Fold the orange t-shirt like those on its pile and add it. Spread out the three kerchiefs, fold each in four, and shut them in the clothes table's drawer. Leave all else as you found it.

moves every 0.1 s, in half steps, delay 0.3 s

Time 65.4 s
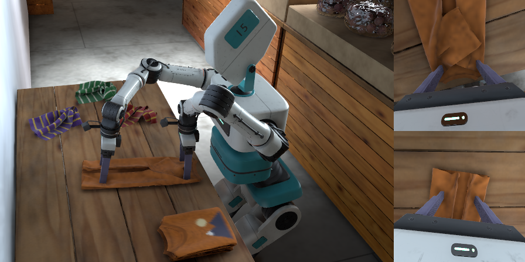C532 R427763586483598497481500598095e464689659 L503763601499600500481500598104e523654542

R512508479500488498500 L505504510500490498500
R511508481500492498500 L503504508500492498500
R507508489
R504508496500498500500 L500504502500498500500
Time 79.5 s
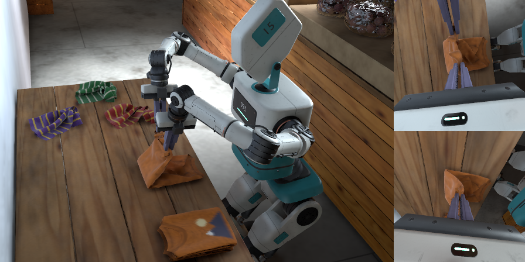C532 R480728610504594465595507531006e490677706 L488728584483594531595507532009e556676515

R525524510498500506500 L525524508498500506500
R525524508496500506500 L525524508498502506500
R525526508496500506500 L523526508498502506500
R523528508498500506500 L523528506498500506500
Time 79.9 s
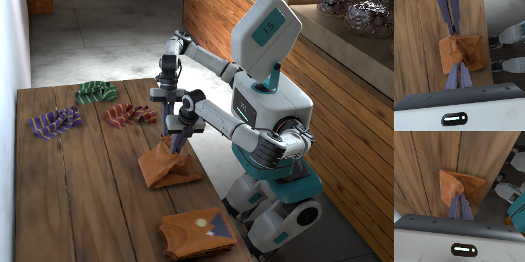C532 R486733611499593464594513531006e491678710 L494733586478593529594513531009e560677512

R521530506498500506500 L523530506498500506500e513500493
R521530506498500506500 L523530506498500506500
R521530506498500506500e505498510 L521530506498500506500
R519530507498500506500 L517530507498500506500
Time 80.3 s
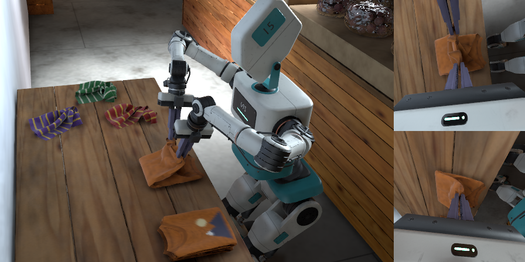C532 R490738613495593462594517531006e492679713 L499738587474592528594517531009e562678510

R516530505496500506500 L516530505496500506500
R514532505496500506500 L516532505496500506500
R514532505499498508500 L514534505498500506500
R514534505499500508500 L512534505499500508500
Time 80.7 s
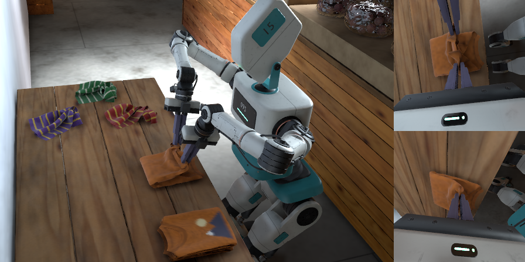C532 R495746614490591461593523530006e493679716 L503746589468591526592523530009e565679508

R512536503498500506500 L512534503497500508500
R510532503498500506500 L512532503496500506500
R508520501498500504500 L506520502
hold
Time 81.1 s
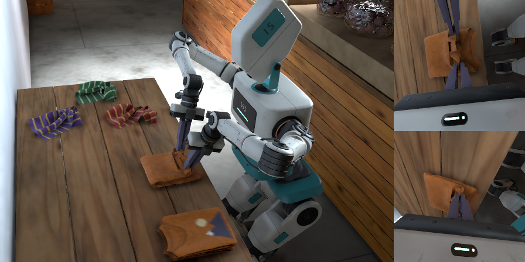C532 R498754615485590459591529530006e492681716 L506754590463590524591529530009e564681507

hold
hold
L500500500
hold
R496500500
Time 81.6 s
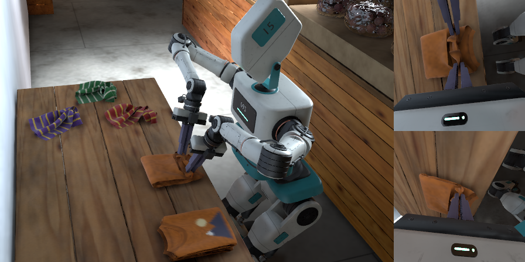C532 R499756616483589458590530530006e491682715 L507756590462590523590531530009e564682507

hold
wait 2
R502502502503500492518 L502500500503500492515
R506502504507500483520 L504500502507500483517e498502500
R508502501506500479500 L506502504508500479500
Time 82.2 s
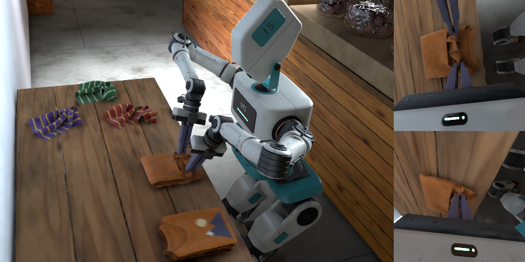C532 R498756616484589459590530530006e491682715 L507756590462590523590531530009e564682507

R510502501504500480500 L508504503508500479500
R512504505505500486500 L512504503505500486500
R517504507503500492500 L518504505503500492500
R527504508502500494500e502496502 L527504510502500494500
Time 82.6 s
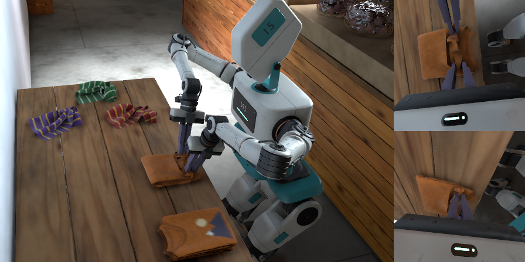C532 R500756616493592462593520531016e491683715 L508756590471592527593520531026e563683507

R533504511502500494500e504492502 L533504511502500494500
R535504511504500494500 L535504511502500494500
R535504511503500492500 L535504511502500494500
R529504510501500492500 L529504508502500494500e504494500
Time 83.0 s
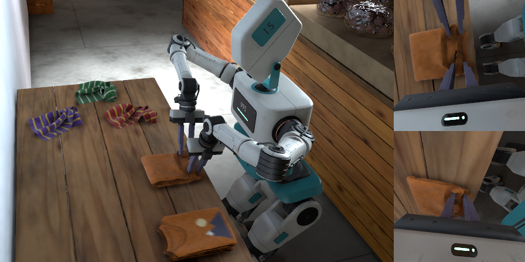C532 R504757618501593464594511531026e491683715 L513757592480593530594510531026e563684507

R521500506502500494511 L521500506504500494512
R512490503502500494500 L510490503504500494500
R504480500502500494524 L504480500502500494524
R496462498502500496500 L496462500502500494500
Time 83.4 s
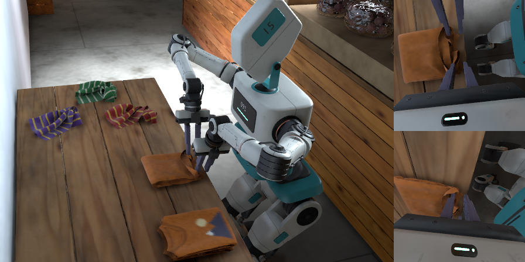C532 R511758620506594466595505531026e491684716 L520758594484594531595506531026e564683507

R492452497502500496500 L492452499
R494468498 L494466498500500498500
R498490500
L500500500
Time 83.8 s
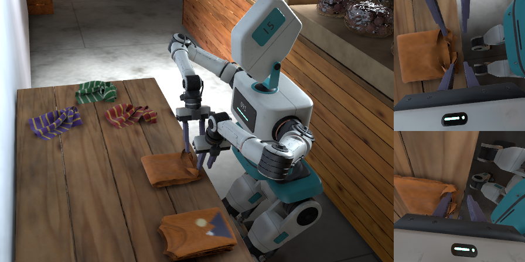C532 R512753620509594467595502531050e492682716 L520753594488594533595502532040e565682507

hold
hold
hold
hold
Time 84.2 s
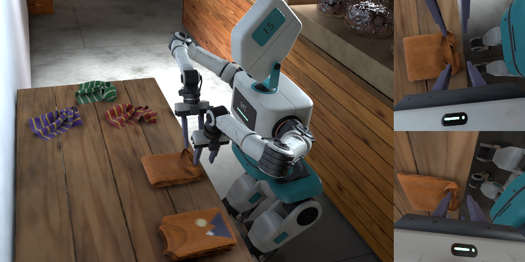C532 R511749620510594468595500531050e492681716 L520749594488594533595501532050e565681507

hold
L498500498
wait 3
R482498479506500502487 L508498473502500500500
R466498457512500503474 L514496447
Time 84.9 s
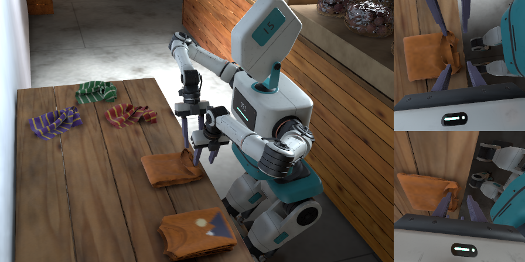C532 R511749620510594467595500531050e492681716 L519749594488594533595501532050e565681507

R464500449514498505500 L515496439504502500500
R466500455514500505463e492476422 L512496447
R469500460512500505500 L511496457502500500500
R473500464512500505497 L509498465e539512487
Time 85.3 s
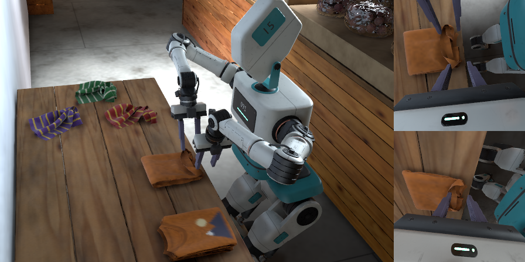C532 R506749612509596474595500532027e489679704 L522748585488593534595500531050e575685502

R475502468512500505500 L508500473e529506492
R480508470510500505500 L507500481e520504494
R482514471508500503500 L505498486
R482518473508500503492 L503500488
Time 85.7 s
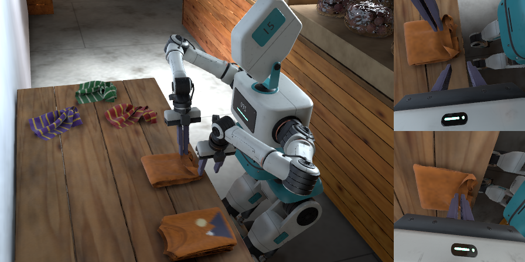C532 R500749604506599485595500532007e489676689 L524748577488593536595500531050e583689499

R486522479508500503500 L501500490
R493522487508500503500 L502500494502500500500
R500522494504500504500
R504522500 L500500500500500500500
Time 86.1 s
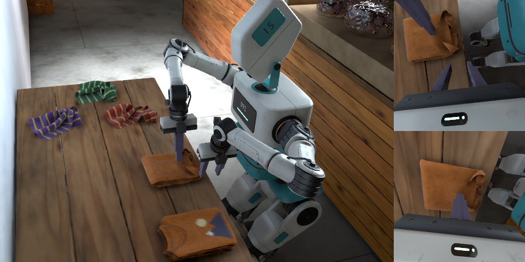C532 R496753599504600492595499532000e489676679 L525748574489593535595500531050e586690498

R508518503
R510514503
R514508505
R516504505
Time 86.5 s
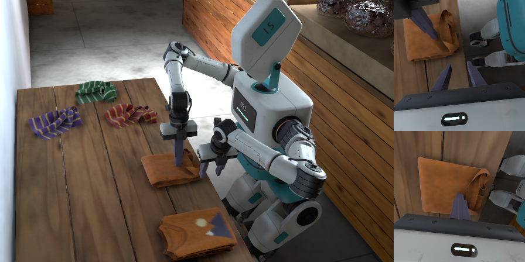C532 R497758598502600494595500532000e488678676 L525748574489593536595500531050e587690498

R521502506
R523502506
R523502508
R525502508
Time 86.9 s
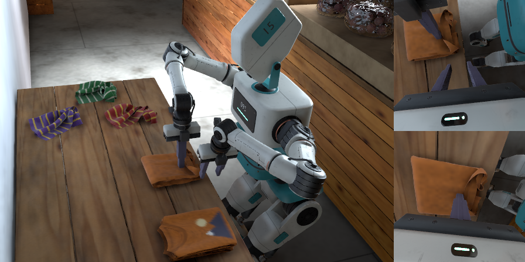C532 R500759599502600493595500532000e488677677 L525748574489593536595500531050e587690498

R525502508
R525502508
R527502508
R529502508
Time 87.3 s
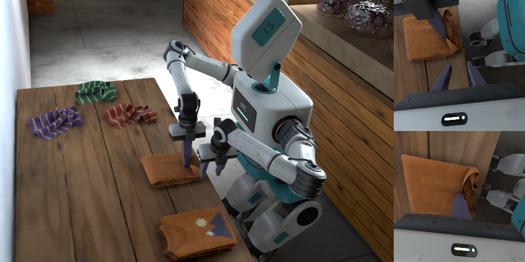C532 R506759601502600493595500532000e489676678 L525748574489593536595500531050e587690498

R529502508
R529504510
R531504510
R529502510e506488498
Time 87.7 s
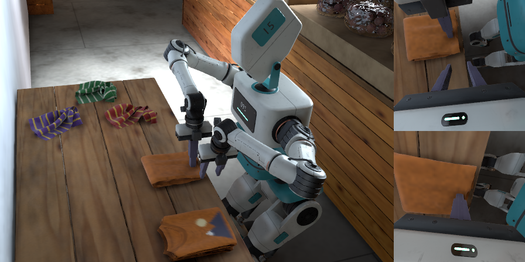C532 R512760603502600493595500532000e489675678 L525748574489593536595500531050e587690498

R525502508
R521500508500500498510
R515496509494500496500 L498500502
R507488509490500497525 L497500508498500498500
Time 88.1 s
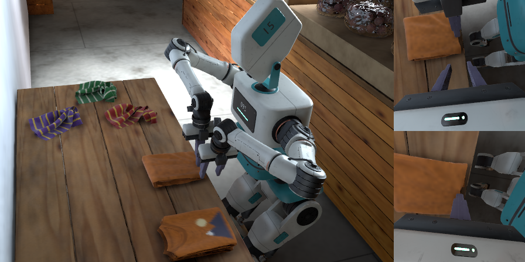C532 R518760605502600493595501532000e490673677 L525748574489593536595500531050e587690498

R495474518486500495500 L494500523496500498500
R488460527481500493540 L489500535
R483450533479500494500 L485500543496500500500
R479448534481500493500 L485500543
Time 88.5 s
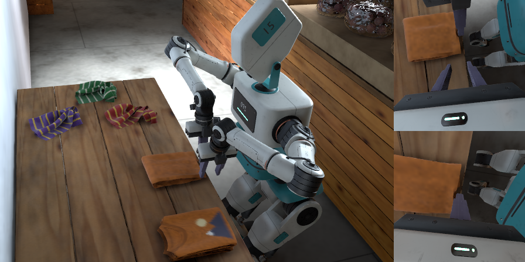C532 R519757608504599486595500532014e490673685 L524748576489593535595499531050e583689499

R486468523 L492500529
R495490508498500498500 L499500510
hold
hold
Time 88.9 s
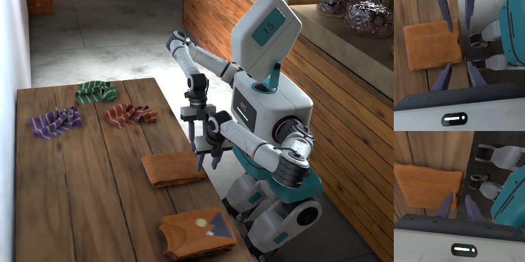C532 R515748614508596474595500531040e490676704 L521748585489594532595500531050e574685502

R468504501498500498500 L471504510500500498497e473490514
R436508501496500498500 L443508519500500498494e448486526
R426512502494500498500 L435510521
R438512499494500498500 L445512516500500502490
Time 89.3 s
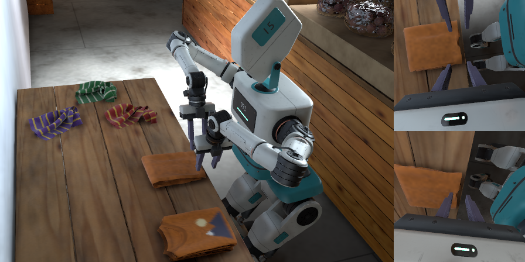C532 R513748614509596473595500532040e490677706 L519748585490594533595500531050e571684503

R454514498496500498500e497516514 L459514509
R466514499496502498500 L468514505
R478516498 L480516502
R486518497 L488518499
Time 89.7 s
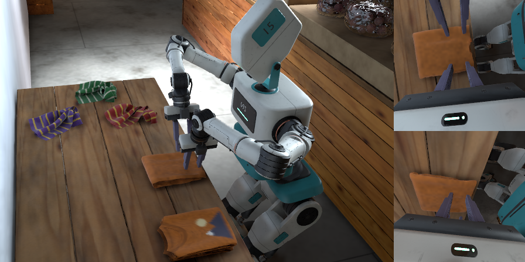C532 R499751614511595469595499532040e489683710 L507751589490594533595499531040e561683508

R490520497 L492520497
R494522496 L492522497
R496524498 L494524498
R496524498 L498524498
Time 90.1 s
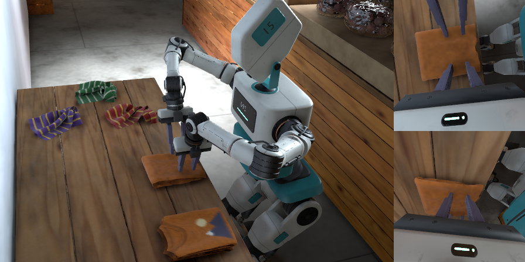C532 R495755614511594468595499531040e488686710 L504755589490594533595499531040e559685509

hold
R500504500 L500504500
hold
hold
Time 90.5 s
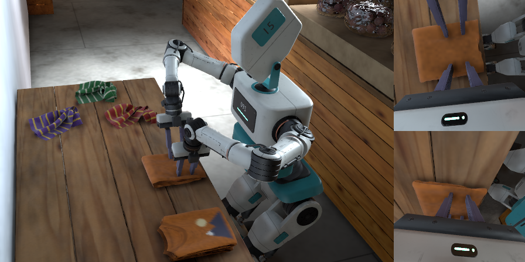C532 R495759613511594468595499531040e488687710 L503759588490594533595500531040e558687509

hold
R500502500 L500502500
R500504500 L500504500
R500504500 L500506500
R500504500 L500506500
hold
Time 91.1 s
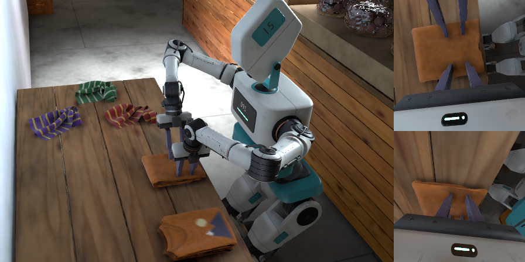C532 R495759613511594468595500531040e488688710 L503759589489594533595500531040e558687509

R500502500 L500502500
R500504500 L500502500
R502506500
R504504500 L504502500
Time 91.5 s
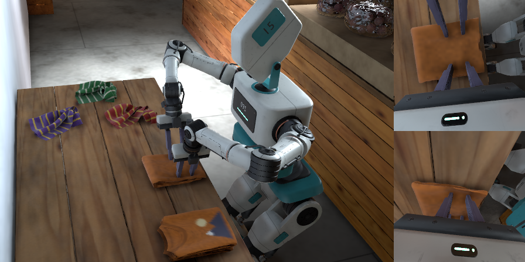C532 R495760613511594468595500531040e487688709 L503760589489594533595500531040e558688509

R506502502 L508502501
R512502505 L512502503
R519504507 L517502507
R523504506 L521502508
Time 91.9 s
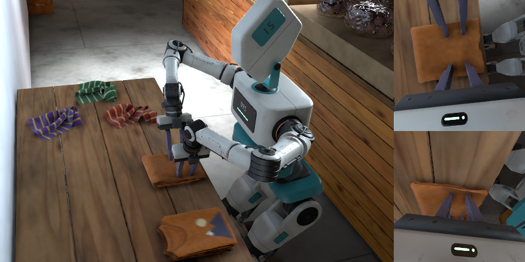C532 R495761613511594468595500531040e487688710 L503760589489594533595500531040e558688509

R523502508 L525504508
R525504510500500500500 L525502508
R525504508 L525502508
R523504508 L523504508
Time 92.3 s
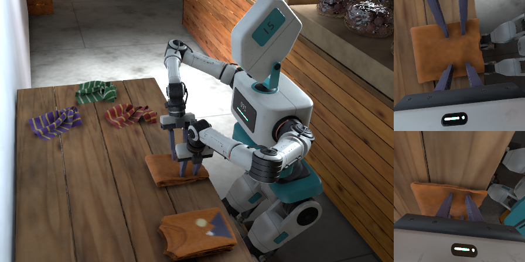C532 R499761614511594468595500531040e488688710 L507761590489594533595500531040e559687508

R521504506 L519504507
R516504505 L514502505
R510504503 L512504503
R506504504
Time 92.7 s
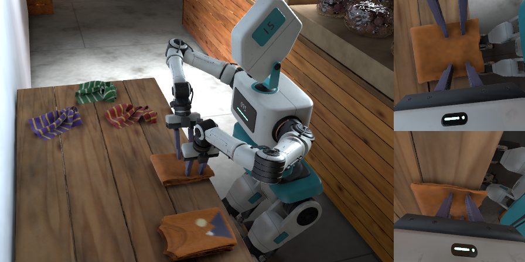C532 R504761616510594467595501531040e489687712 L512761592489594533595500531040e561687507

hold
hold
hold
hold
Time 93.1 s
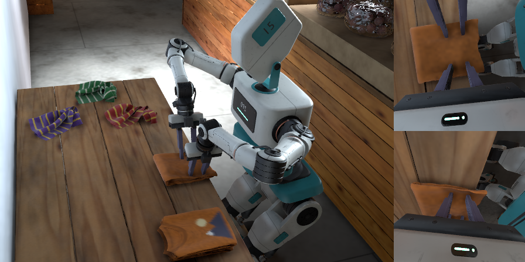C532 R506761617510594467595501531040e489687713 L514761592489594533595500531040e561687507

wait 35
R498486502502498498505 L500484496498500498506
R494466504502498498511 L498466494498500498511
R492458505500500500500 L496458494
R492458503500500500516 L496458494500500498508
R492458503 L496460494
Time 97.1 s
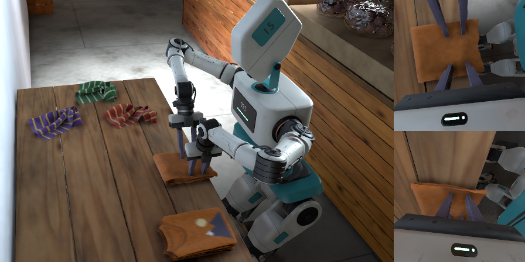C532 R506759617511594468595499532040e489686713 L514758592489594532595500531040e562686507

R492464503 L496464496
R496478502 L498478498
hold
L500500500
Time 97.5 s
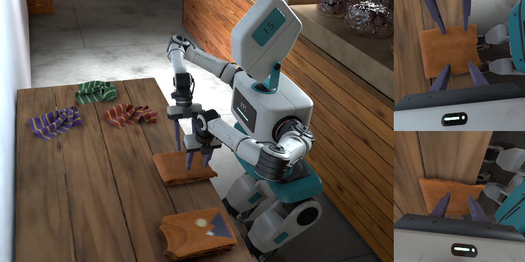C532 R504750618511594468595499532056e491684715 L513749590490594532595499531056e563683507

R500500498
hold
B493500500
B481500500
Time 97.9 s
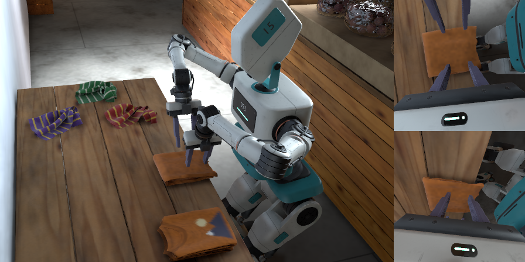C532 R504748618511594468595499532056e491683715 L513748590490594532595499531056e563683508

B466500500
B455500500
B446500500
B441500500
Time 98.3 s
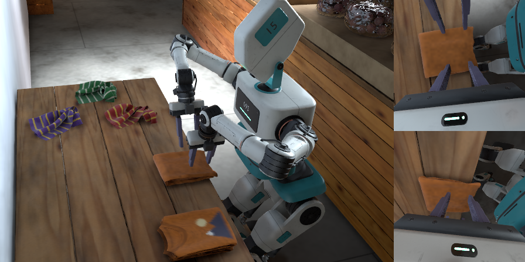C532 R511748620512594468595499532056e498683717 L520748593491594532595499531056e570683510

B439500499
B441500499
B447500500
B455500500
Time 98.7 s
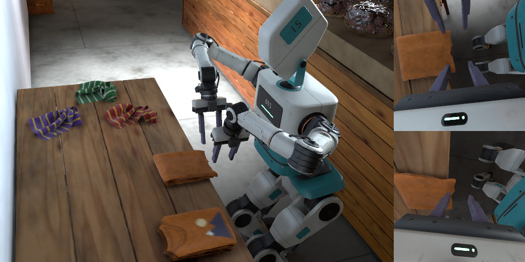C532 R532748627511594468595499532056e515683723 L541748599490594532595499531056e588683516

B466500500
B479500500
R498502500
hold
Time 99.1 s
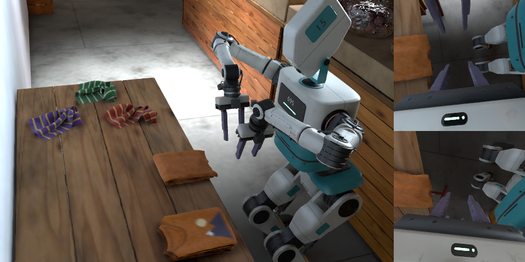C532 R554748635511594468595500532056e541683731 L564747607490594532595499531056e613683524

hold
hold
hold
hold
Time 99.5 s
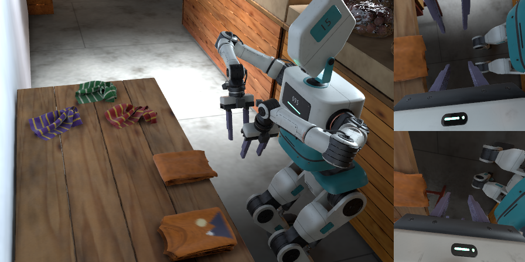C532 R556748635511594468595499532056e543683732 L565748607490594532595499531056e615683525

R486514497495500514500 L488514495495500514500
R473526492492500527500 L473526490492500527500
R467530491490500531500 L467530489491500533500
R465528489489500533500 L465530487491500533500
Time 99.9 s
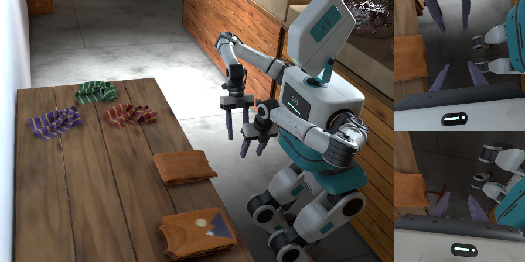C532 R554749635507594467595504532056e543683732 L564749607487594531595503531056e615683524

R463526491489500533500 L465526487491500533500
R463524489488500531500 L465524487491500533500
R461524487488500531500 L463524487491500533500
R461522487491500533500e493512492 L461524487491500533500e490514501
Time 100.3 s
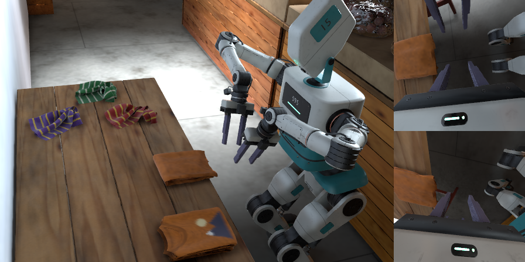C532 R547755633485590459591529530056e543684733 L556755604464590524591529530056e617685523

R459522489491502533500e491514487 L459522487491500533500
R457522487489502533500 L457520485489500533500
R455522486489500533500 L453522486489500533500
R451522484491500533500 L451522486491500533500
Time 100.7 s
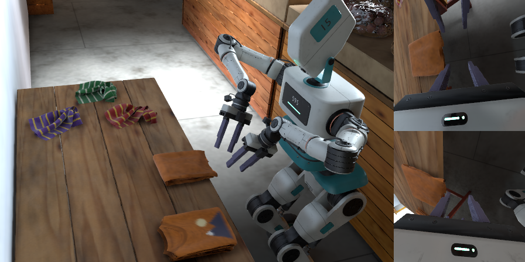C532 R539760630464581453581552527056e542688732 L548760601443580517581552527056e616688523

R449520484491500533500 L451518484491500533500
R453514484488500531500 L453514484490500531500
R465508489492500523500 L463508489492500523500
R479502488495498514500e498536498 L477502494495500514500e502550494
